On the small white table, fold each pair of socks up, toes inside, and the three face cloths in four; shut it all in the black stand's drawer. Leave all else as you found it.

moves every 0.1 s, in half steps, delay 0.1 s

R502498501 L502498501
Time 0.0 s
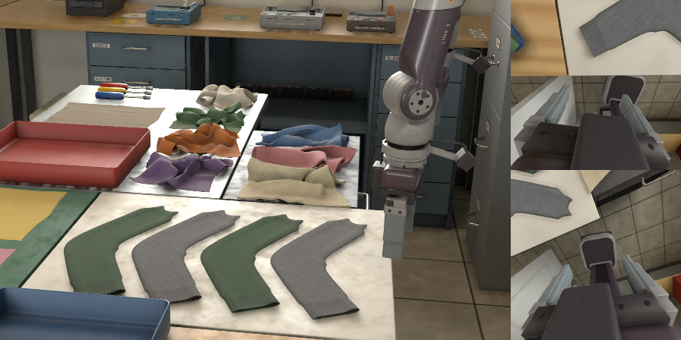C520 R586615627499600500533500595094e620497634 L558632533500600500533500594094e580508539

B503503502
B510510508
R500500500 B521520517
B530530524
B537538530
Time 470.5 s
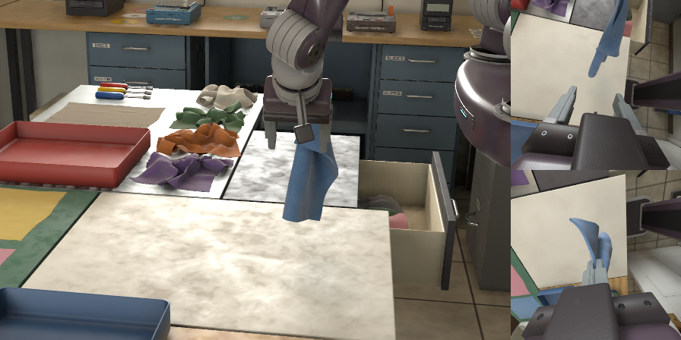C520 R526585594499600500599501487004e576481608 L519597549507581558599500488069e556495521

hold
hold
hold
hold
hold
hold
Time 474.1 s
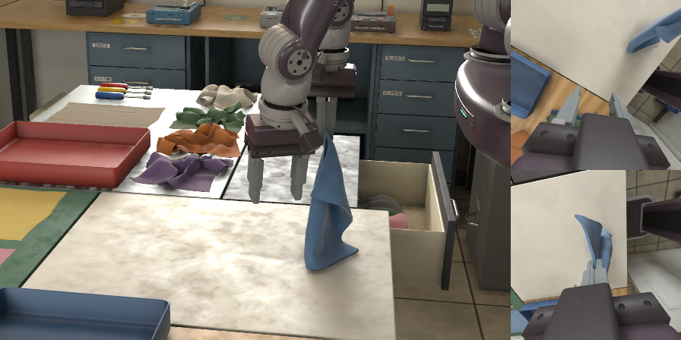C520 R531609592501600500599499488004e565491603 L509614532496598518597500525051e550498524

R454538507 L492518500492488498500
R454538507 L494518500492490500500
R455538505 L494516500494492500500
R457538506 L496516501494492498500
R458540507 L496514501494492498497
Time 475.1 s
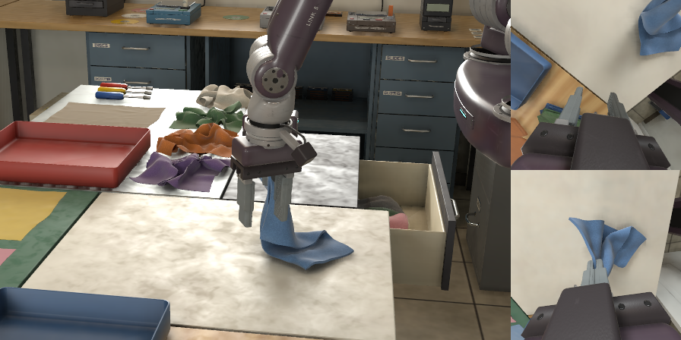C520 R507631595501600500599499488004e546515603 L505623533497600506591500541048e543505528

R465542504 L497512512496494499500
R467540505 L496514513496494499500
R470538504 L495514515496494499500
R472536504 L497512516496494499497
R474536503 L497510518496494499500
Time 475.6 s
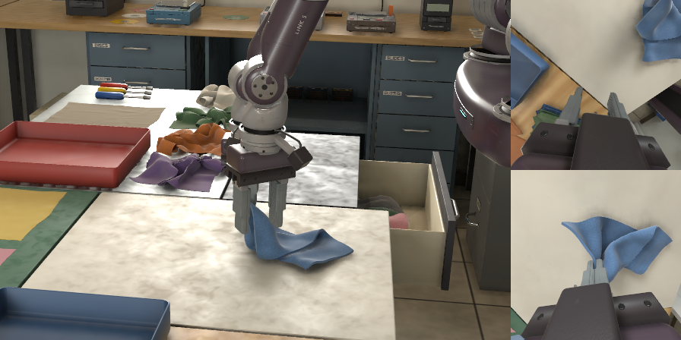C520 R498643596501600500599499488004e540529604 L503627536498600503589500546048e540509531

R476534503 L499512518498494499500
R476534503 L497512518498494499500
R476532503 L497512518498496499500
R480530505 L498512520498496499500
R484528504 L498510520498496499500
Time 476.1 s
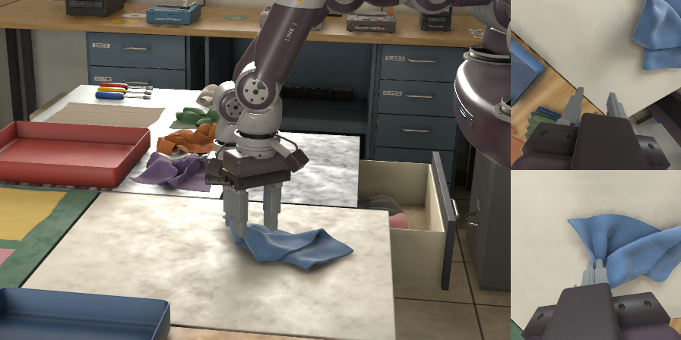C520 R491652597501600500599499488004e537542605 L502631541500600500587500550045e538513535

R491516502 L500506513
hold
R500498500
hold
hold
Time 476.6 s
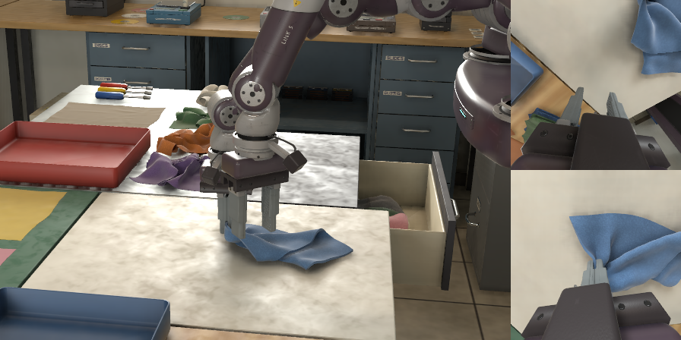C520 R489655597500600500599500488004e537548605 L502632543500600500586500551045e537515537

R498498501500500500506 L501498502
R493498502500500500516 L501498504500498500500
R491498502 L502500507
R489498501499500502510 L502500509
R489496501 L501500511
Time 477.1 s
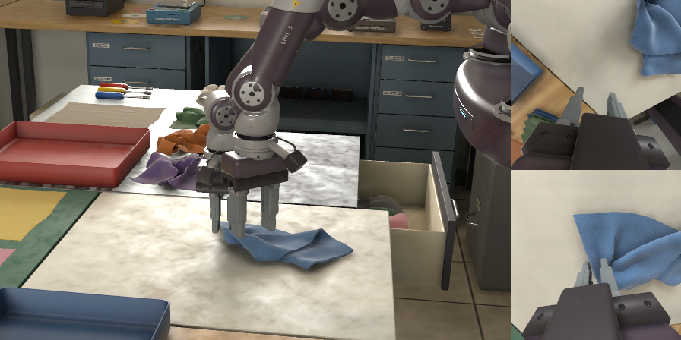C520 R487655597500600500599500488030e537550605 L502633544500600500585500552045e537515538

R489492503500500500510 L501502511
R491488503 L503502511500498500500
R493486502 L502502513
R497482503 L502504515
R501474504 L504504516500498500500
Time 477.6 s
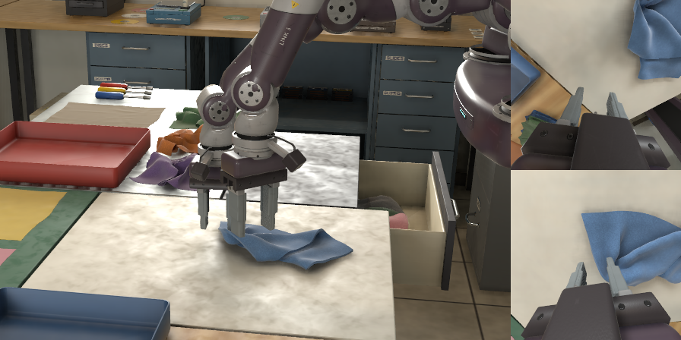C520 R484653598500600500599500488040e536551606 L502633547500600499585500553045e537516540

R504468507500496500500 L503504518
R507468512500494500500 L500506521
R506472516500494500500 L500508523
R505478518500494500500 L501510525502498501500
R507488525500494500500 L500510527
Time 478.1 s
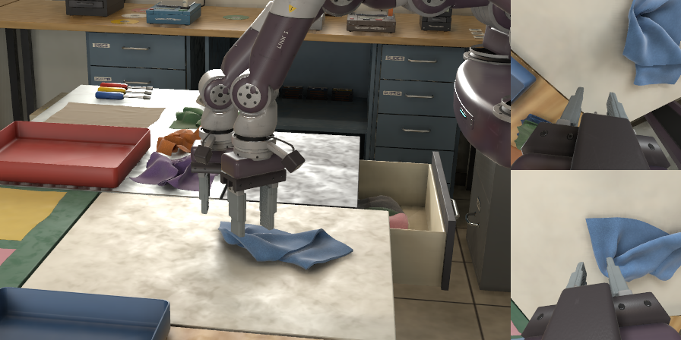C520 R484646600500600500600500492040e536543607 L501636552500600499584500554045e537518543

R509496532500492500500 L500510529500498500500
R512498543499490498500 L499512531
R512498551499490498500 L501512534500498500500
R511498553501490498500 L501514534
R510498551501490498500 L500514535501498502500
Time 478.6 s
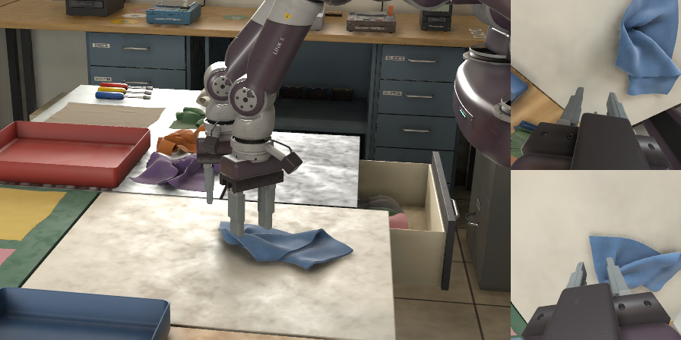C520 R487646611501600499600499500040e536540613 L501639560501600499583500555045e536522548

R509496540501492498500 L499516537501498502500
R507498525 L499516539500498500500
R505498512 L499518539500498500500
L499518539
R504498501 L501510525502498501500
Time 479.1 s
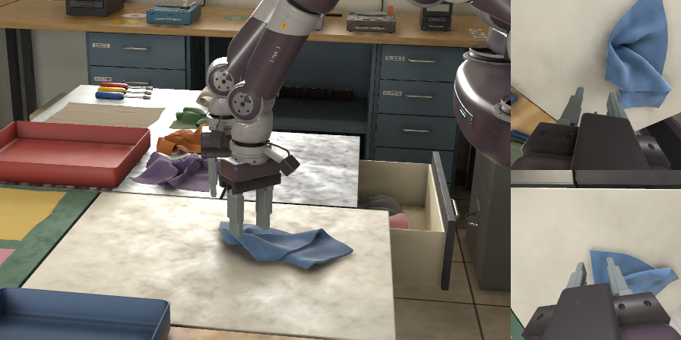C520 R488645619502600500600498505040e536539619 L500644570500600499582500557045e536528555

R502498499500498500500 L502502509
R502498499
hold
hold
hold
R502508494500504500500 L503510505502490499500
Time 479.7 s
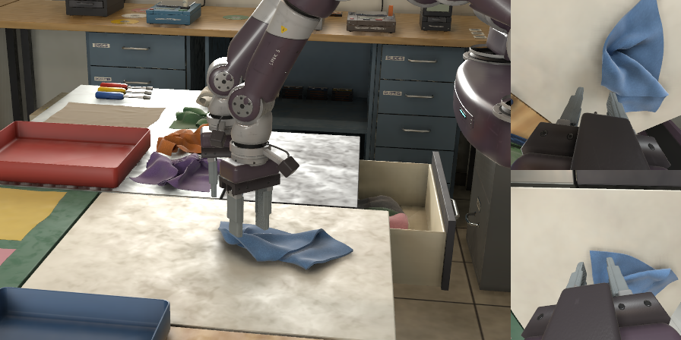C520 R488645619502600500600498506040e536539619 L500645572500600500582500557045e536530556

R499518489500506500500 L505520510504480495497
R500524487500506500500 L505526512506478493500
R498522487500506500500 L505524512506478493500
R500522487500506500500 L505522510506480495500
R501518490500504500500 L504520507505484497500
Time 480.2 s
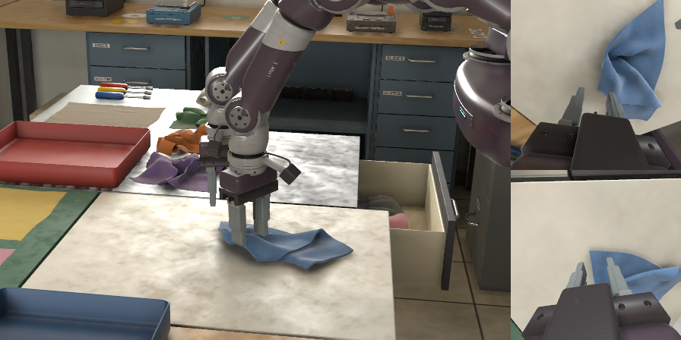C520 R487650616502600499600498501040e536544617 L500650574504600503572495569042e535535557

R502518494500504500500 L502518507502490499500
R501518496 L503518503502494499497
R501516498 L501516502
R502516499 L504516499
R502514499 L502514501
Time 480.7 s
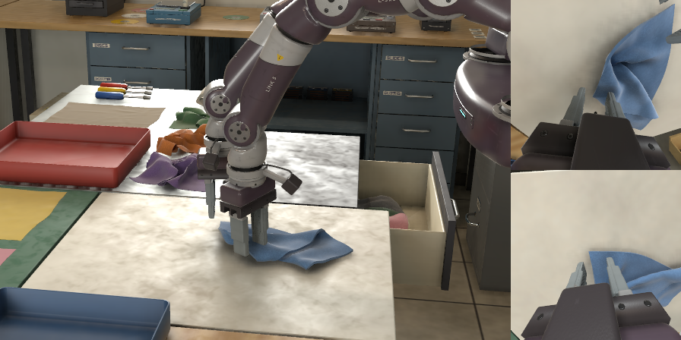C520 R487656615503600499600497498040e535550616 L501656576506600506565491575039e533540557

R502514499 L502514499500500500500
R502512499 L502512499
R501510498 L502510499
R502510499 L502510501
R502510501 L502508501
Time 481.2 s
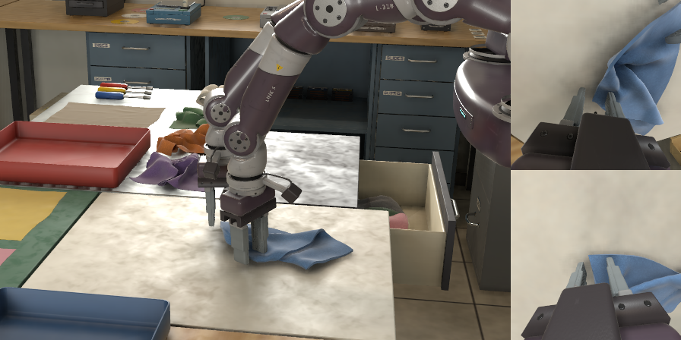C520 R487659614503600499600497498040e535554616 L501660576506600506565491575039e533544557

R502508501 L502506501
R502506501 L502506499
hold
L501502498
hold
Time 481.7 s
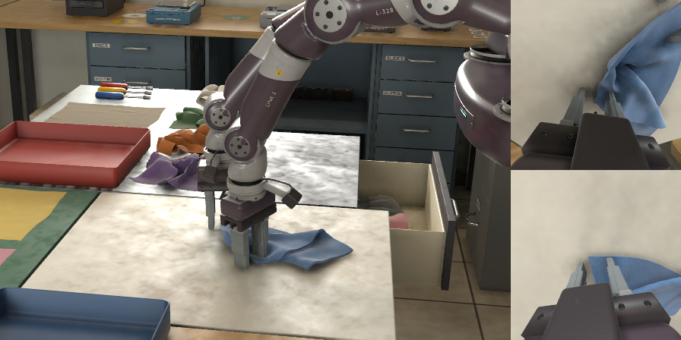C520 R487661614503600499600497498040e536556616 L501662576506600507565491575039e533546557

hold
hold
R504504499501500502500
R504504499501500502494 L500502500500500500500
R504504499501500502500 L502502501502500499500
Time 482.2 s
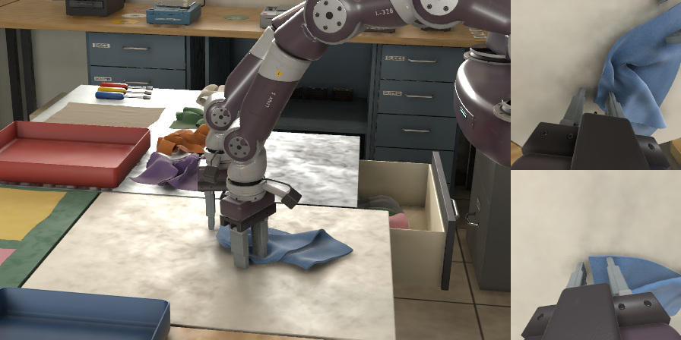C520 R487661614502600500600498498039e535556616 L501662576506600507565491575039e533546557

R502504501499500504493 L505500504502500499494
L507500506502500499500
R502504501499500502492 L506500508503500497493
L507500506503500497500
R502506501502500501490 L507500506502500499493
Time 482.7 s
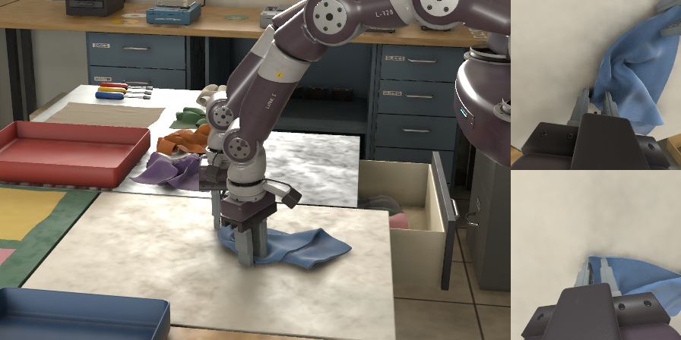C520 R487661614501600499600499498020e535554616 L502662577509599509565488575026e533547557

R502506501502500501490 L507500506
R502506499500500500495 L507500506499500504490
R502506501500500500495 L507500506494500507490
L508500507490500507495
L507500506492500506500
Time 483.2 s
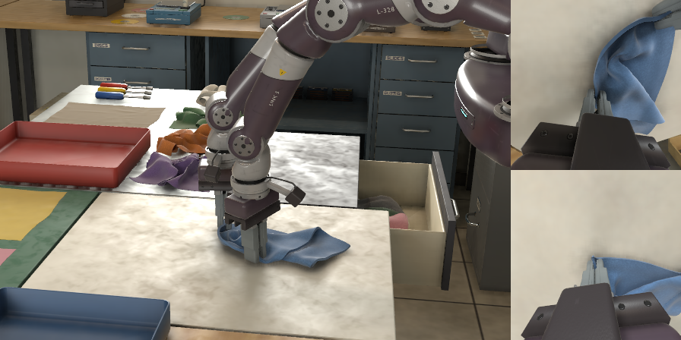C520 R487661614501600500600499498005e535555616 L503661578506600507566491575004e534546558

L503500503494500507500
R502506499499500502490
hold
R502506501500500500500 L500502500500500500490
hold
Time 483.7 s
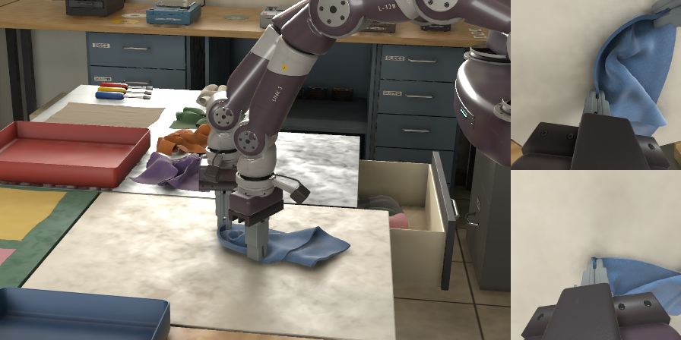C520 R487661614501600500600499498004e535554616 L504661579503600503566496575003e535545561

hold
R504498499 L500494500499502502500
R504490499 L498486499499506502500
R506482500 L499480498499510502500
R508474500499500502500 L500474494499514502500
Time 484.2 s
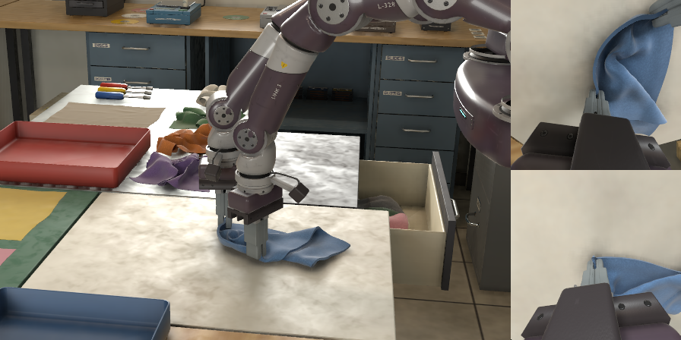C520 R487660614501600500600499498004e535553616 L503660579503600503568496573003e535544561

R509468498 L500470492498516501500
R509466498 L500470492498516499500
R511464497 L499466489498518499500
R514460496 L500460487499522502500
R519452493 L499454481499526502500
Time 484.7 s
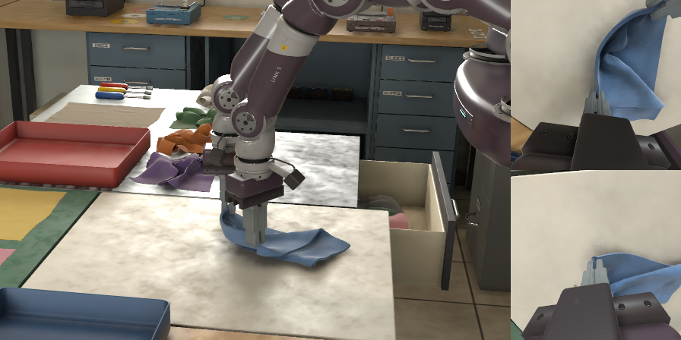C520 R489652614500600499600500498004e536544616 L503652577502600502578497562003e536537559

R523446492500502500500 L500448477498530501500
R526442489501504498500 L499442475498532501500
R526440489501504498500 L500440473498532501500
R526438489 L498440472499532502500
R528438490501504498500 L498440472499532502500
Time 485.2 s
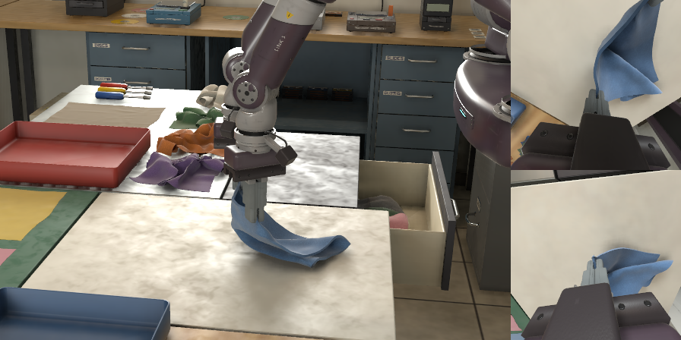C520 R495637612499600500600501496004e539528614 L502638571501600501592499539003e538524555

R528442490501504498500 L499440475498530501500
R526444489501504498500 L499442477498526501500
R524444490 L499446481498522499500
R521446492500502500500 L501448484500520500500
R519448491500504500500 L503448484500520500500
